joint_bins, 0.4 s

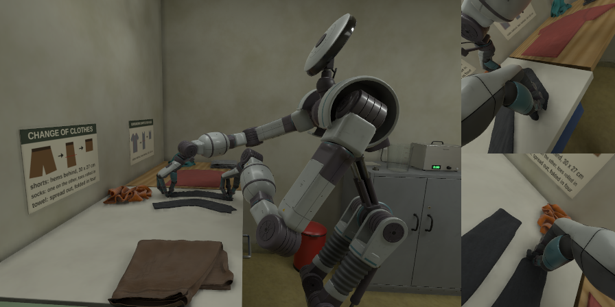R joints 83 47 -73 89 60 -50 19, 818 -207 861, -2 0 -100, 90 43 -2, 0, tips 21 48 154, 30 64 155, 6 62 154. L joints 52 11 -66 120 5 -89 43, 492 -209 861, 7 -4 -100, -86 50 -8, 0, tips 19 -54 153, 30 -62 155, 4 -58 153. Torso joints 488. Base. Camera 429 1073 1291, 5 -99 -16, -100 -5 2

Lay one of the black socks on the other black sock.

130 129 129 130 129 125 129 0 128 128 128 128 128 128 128 128 128 129 127 130 130 129 125 127 0 128 128 128 128 128 128 128 128 128 128 128 128 128
